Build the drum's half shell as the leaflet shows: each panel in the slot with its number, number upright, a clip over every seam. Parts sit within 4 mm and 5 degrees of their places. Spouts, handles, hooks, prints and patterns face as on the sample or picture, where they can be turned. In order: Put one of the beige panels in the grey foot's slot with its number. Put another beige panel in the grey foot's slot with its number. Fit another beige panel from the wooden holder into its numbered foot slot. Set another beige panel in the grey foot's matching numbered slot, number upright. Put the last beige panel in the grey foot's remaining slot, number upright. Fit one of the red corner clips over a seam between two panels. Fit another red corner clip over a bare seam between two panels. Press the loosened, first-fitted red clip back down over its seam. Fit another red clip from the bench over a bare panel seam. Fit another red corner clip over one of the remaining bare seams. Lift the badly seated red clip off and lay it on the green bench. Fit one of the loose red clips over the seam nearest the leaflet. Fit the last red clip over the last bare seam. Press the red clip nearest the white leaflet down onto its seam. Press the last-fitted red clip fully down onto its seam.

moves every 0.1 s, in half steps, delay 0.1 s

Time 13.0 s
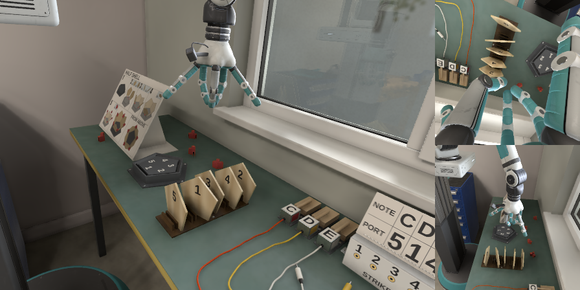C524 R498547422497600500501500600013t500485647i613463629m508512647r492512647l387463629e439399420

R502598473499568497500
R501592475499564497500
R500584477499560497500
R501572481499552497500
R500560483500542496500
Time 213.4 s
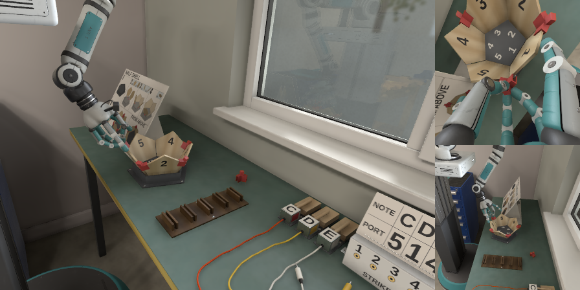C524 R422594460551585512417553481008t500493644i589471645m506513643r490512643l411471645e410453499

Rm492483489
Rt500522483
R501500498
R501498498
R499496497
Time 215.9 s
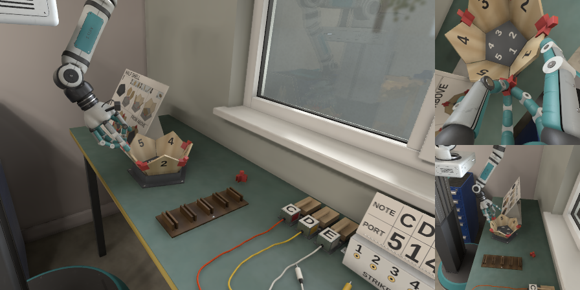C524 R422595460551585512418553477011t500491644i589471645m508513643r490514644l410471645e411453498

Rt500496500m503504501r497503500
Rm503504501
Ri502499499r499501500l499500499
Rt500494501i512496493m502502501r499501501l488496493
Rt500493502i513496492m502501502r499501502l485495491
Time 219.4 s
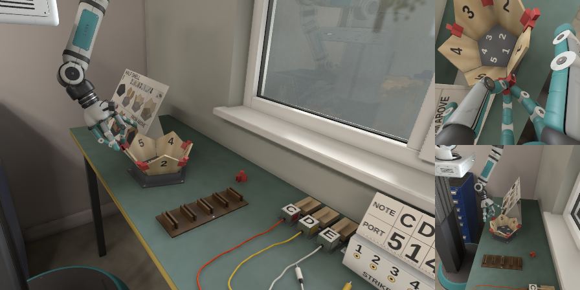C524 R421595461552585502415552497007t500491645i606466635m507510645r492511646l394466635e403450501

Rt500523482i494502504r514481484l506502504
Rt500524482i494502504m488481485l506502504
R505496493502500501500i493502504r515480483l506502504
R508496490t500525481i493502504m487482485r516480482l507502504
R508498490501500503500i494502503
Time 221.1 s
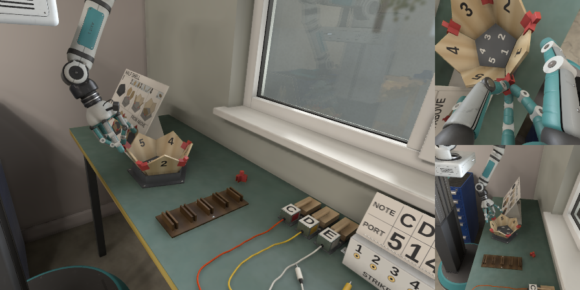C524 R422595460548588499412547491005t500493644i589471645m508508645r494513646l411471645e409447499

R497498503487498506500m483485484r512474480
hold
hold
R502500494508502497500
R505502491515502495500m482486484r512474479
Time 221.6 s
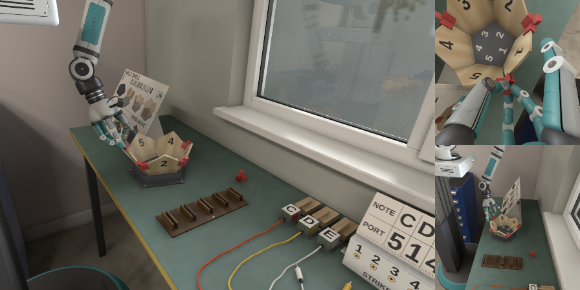C524 R422594460544590492411542485005t500493645i589471645m508508645r493512646l411471645e408443498

R505504491515504493500
R505504491515504493500
R506506496510502495500
R507510498
R509510499
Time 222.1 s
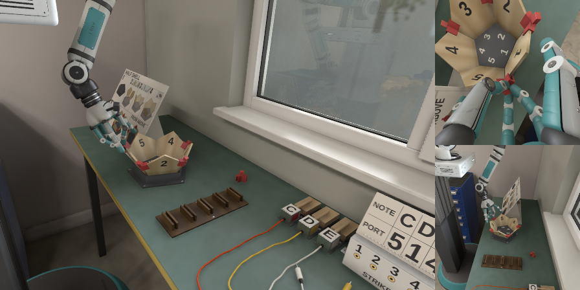C524 R422595459548588501413548492005t500492645i589471645m508507645r494512646l411471645e411448498

Rt500524481m486483484r513479484
hold
hold
R512512502
R514516503
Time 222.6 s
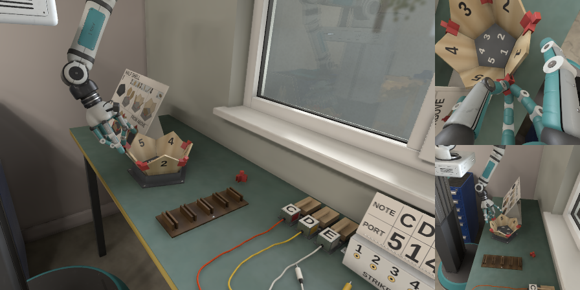C524 R422595459548588502413548493005t500492645i589471645m508507645r495513645l411471645e411449498

R518520505498498499500
R521524506
hold
hold
hold
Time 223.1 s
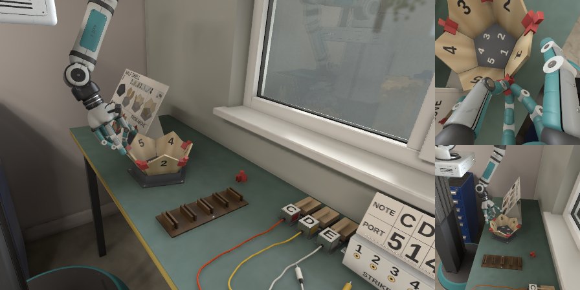C524 R423596459548588501412548491005t500492645i589471645m509506645r496513645l411471645e413449497

R515514506499502497500
R514514508496502499500
R516518508496502499500
R517520506497502497500
hold
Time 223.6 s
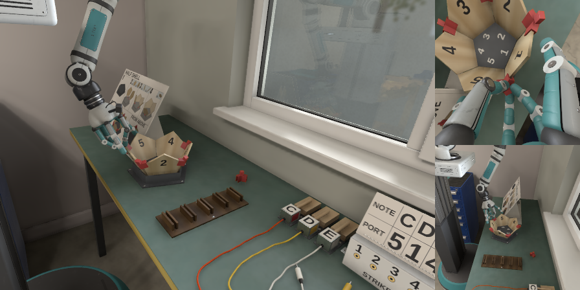C524 R423597460547588499412547491005t500492645i589471645m509506645r496513645l411471645e412449497

hold
hold
R512512502499502497500
R508508501497502497500
R504504500496502494500
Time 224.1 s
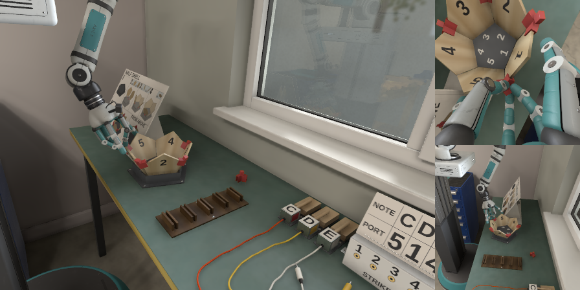C524 R423597460548588497413548491005t500492645i589471645m509506645r496513645l411471645e411449498

R501500498496504494500
hold
hold
R501500496495502496500
R501502496489504494500
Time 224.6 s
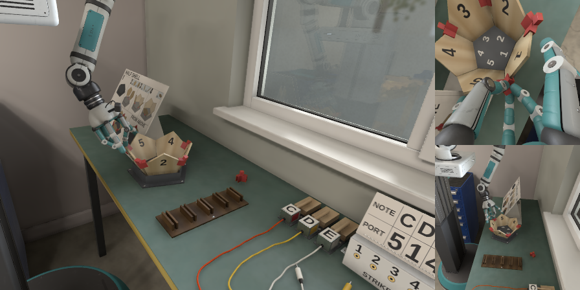C524 R423597460550586495414550492005t500492645i589471645m509506645r496513645l411471645e407449500

R501502496490506494500
R503502497491506495500
R504502495493504495500
hold
hold
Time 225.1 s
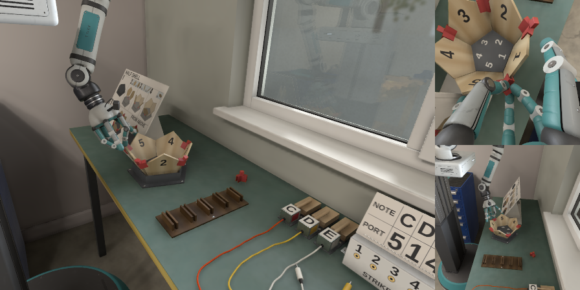C524 R423597460553584487415553491006t500492645i589471645m509506645r496513645l411471645e401449502

R505504498499502497500
R507508503
R510512506497502497500
R512514507497502497500
R516516508
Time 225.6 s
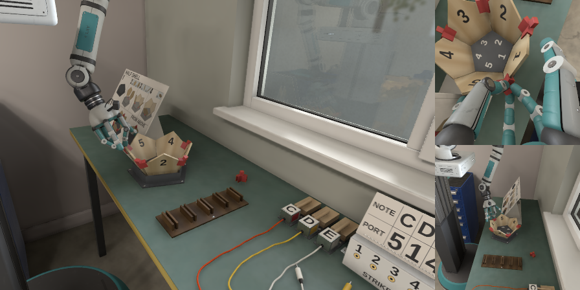C524 R423597460554583485416553492006t500492645i589471645m510506645r497513644l411471645e400449502

R519518507
R519518507
hold
hold
R513510505499502502500
R508504501497502507500
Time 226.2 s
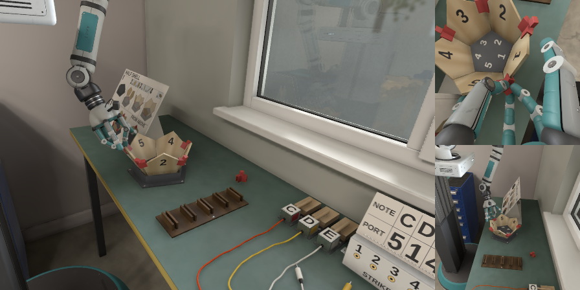C524 R423597460553583484415553492006t500492645i589471645m510506645r497513644l411471645e400449502

R505500498500500506500
R502496494504498501500
R501494492506498502500
R499496491
R495498490503498499500
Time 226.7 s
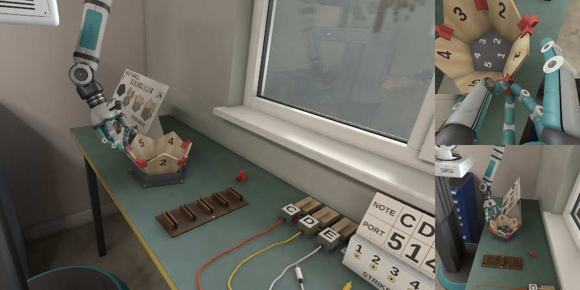C524 R423597460549586486413549493006t500492644i589471645m510506645r497513645l411471645e404447501

R494502489504496495500
R495502492
R496500494
hold
hold
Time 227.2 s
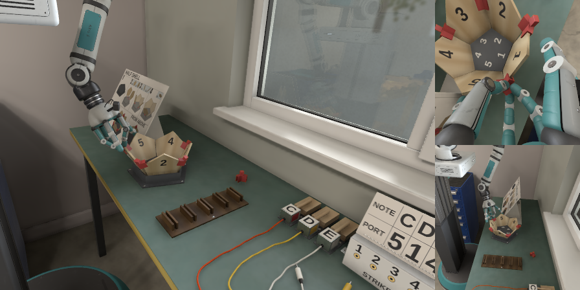C524 R423597459551585489414551493005t500492645i589471645m510506645r496513645l411471645e403449501

R500500496
R503500499
hold
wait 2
Rt500495497m504506500r496506500
Rt500490499
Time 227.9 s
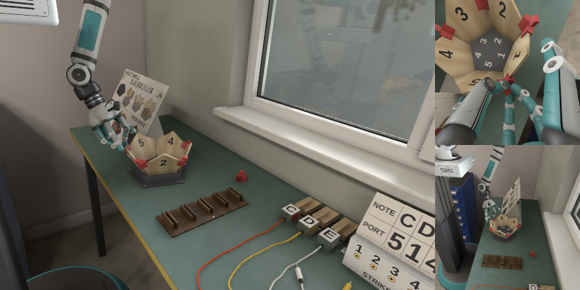C524 R423597460551585489414550492006t500492645i589471645m510506645r496513645l411471645e404448501

Rt500490499r496506500
Rt500488500m504506500r496506500
Rt500490502m503507499r493506500
Rt500493503m503509501r493504501
Rt500497503m502507502r495501502
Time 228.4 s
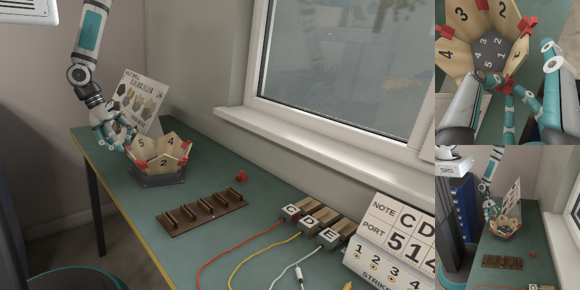C524 R423597460551585488414550492028t500477643i589471645m514514644r490521644l411471645e404448501

Rt500499502r497499502
Rm500502502
hold
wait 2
R486478497
R475462497
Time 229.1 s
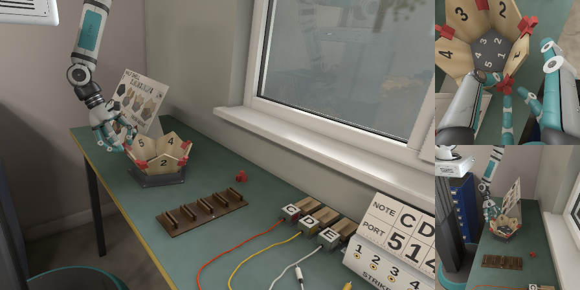C524 R423597460551585488414550492037t500474647i589471645m516521647r484522647l411471645e404448501

R482472497
R494490498
hold
hold
Ri496501501l493497496
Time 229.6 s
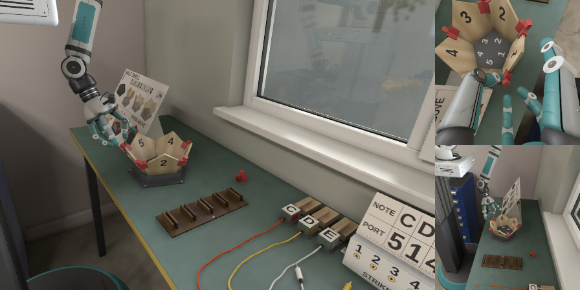C524 R420591460551585488414550492037t500474647i589471645m516521647r484522647l411471645e398443502

Ri492503503l486495492
Ri483506506l486495491
Ri483506505l488496491
Ri486505503l490497492
Ri491503501l492498493
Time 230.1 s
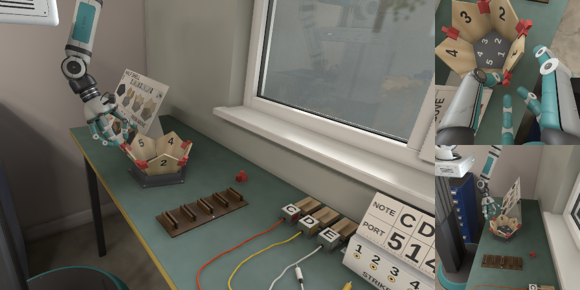C524 R420592460551585488414550492037t500474647i575476650m516521647r484522647l396466636e398443502

Ri492502500
Ri493502500
Ri493502500
Ri494502499
Ri494502499l499499499
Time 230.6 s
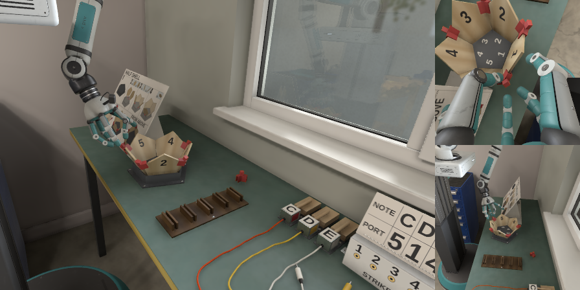C524 R420592460551585488414550492037t500474647i561480651m516521647r484522647l389464630e398443502

Ri495502499
Ri497501498
Ri495502498
Ri495502498
Ri494502498
hold
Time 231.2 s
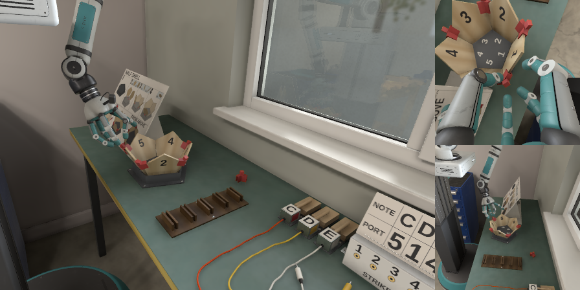C524 R420592460551585488414550492037t500474647i551483648m516521647r484522647l389464630e398443502

Ri497501499
hold
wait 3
R499500497499494502500
R499500497496486505500
R501498498495480509500
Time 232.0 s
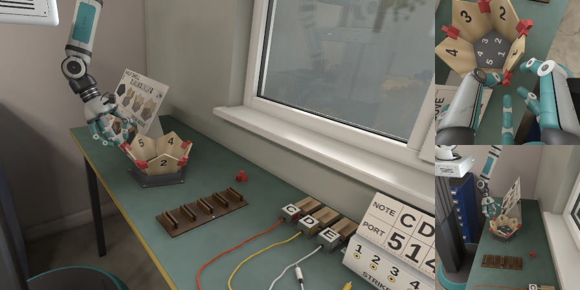C524 R420592460551586489414550491037t500474647i547485647m516521647r484522647l389464630e399443502

R500498500496478511500
R500500500496482509500
R500500500497486507500
hold
hold
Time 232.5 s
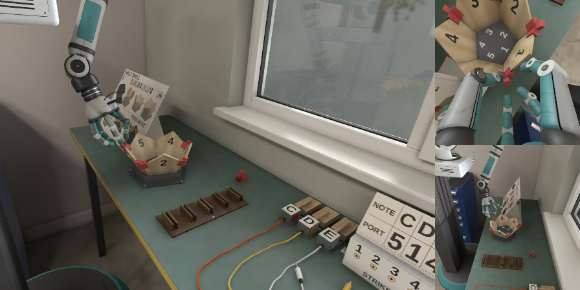C524 R420592460545589493413542474037t500474647i547485647m516521647r485522647l389464630e405441499

hold
R506508496
R511518494
R515522495
R512520496502500501500
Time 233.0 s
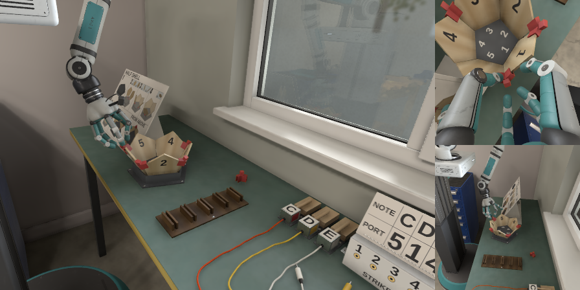C524 R421594460545589493413541473037t500474647i547485647m516521647r485522647l389464630e408444499

R508512497
hold
Ri502500501
Ri504499502
Ri506499502
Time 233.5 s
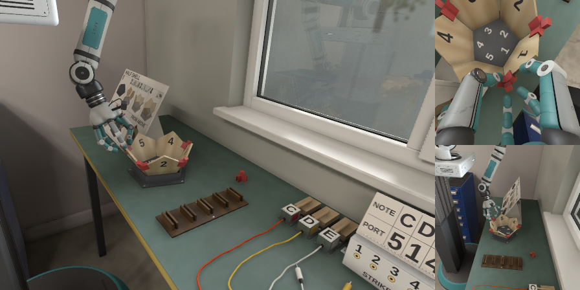C524 R423597460544589494413541473037t500474647i545485646m516521647r484522647l389464630e410446498

hold
Rt500510501i508498502m495494500r504494500
Rt500517496i509497502m491488493r508488494
Rt500520492i510497502m491488493r509487493
Rt500523488i511496501m491488492r509488492
Rt500521488i512495501m492488491r508489491
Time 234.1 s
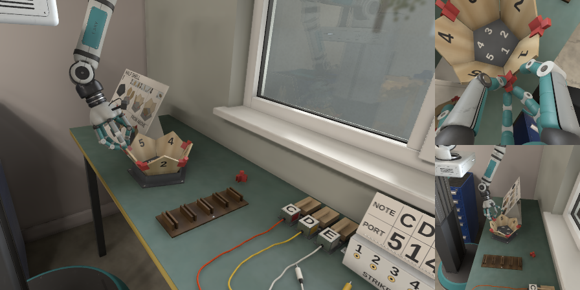C524 R423596460545589494413542474014t500485645i545486647m510513643r491512642l389464630e410446498

Ri513493501r508489491
Ri514492501m493488491
Rr508489491
Ri513492501m494489492
hold
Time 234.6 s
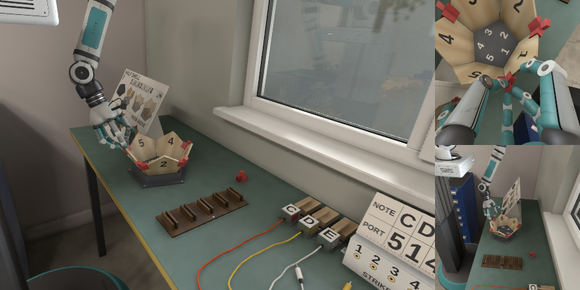C524 R423596460545589493413542474010t500488645i547485646m508512642r493510641l389464630e410446498

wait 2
R500504496502496505500
R501504496506494507500
R502502494513490511500
R500498494519486518500i499501502
R500496494522484521500i498502503
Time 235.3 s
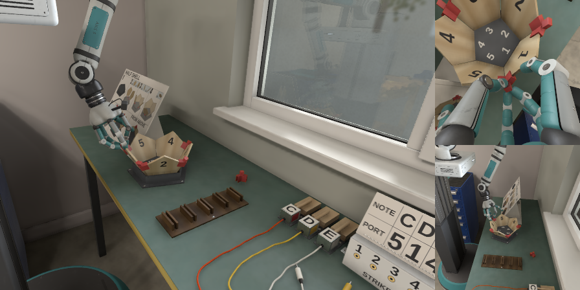C524 R423596460543590498413541473010t500487646i547484645m508512642r493510641l389464630e414446496

R498494493524482522500i495503503
R496492494523484519500
R493492495520490516500i505499503
R493494497514494509500i515495503
hold
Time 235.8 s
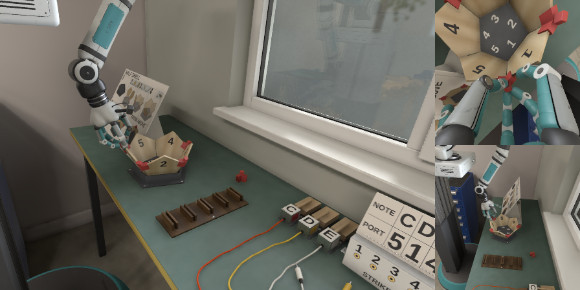C524 R423594459529594518411533470010t500488646i537489646m508512642r493510641l389464630e436444480

hold
hold
hold
hold
hold
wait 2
